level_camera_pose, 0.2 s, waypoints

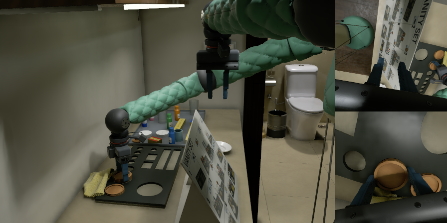R -190 582 1068, 0 100 0, 42 0 -91, 66. L 131 238 873, 0 100 0, -98 1 20, 30. Base. Camera 620, -1 31 95, 100 4 0
R452646517500600500542500409066 L533559468500600500402501520030 B500500500

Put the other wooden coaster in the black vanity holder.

R451645517500600500542500409058
